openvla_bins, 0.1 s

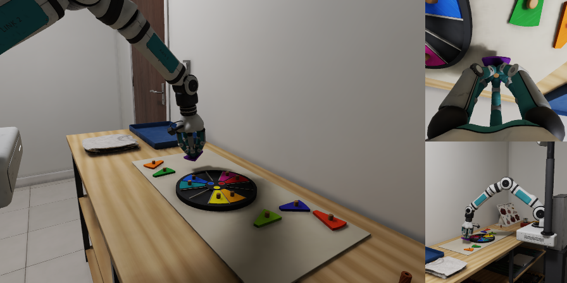R -73 37 978, 8 91 40, -3 -40 92, 8, tips 0 -12 147, 12 -4 147, 7 10 148, -7 10 147, -11 -4 148. Base. Camera 386, 3 -96 -28

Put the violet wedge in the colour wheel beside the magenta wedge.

131 125 124 142 152 131 0 128 128 128 128 128 128 128 128 128 128 128 128 128 128 128 128 128 128
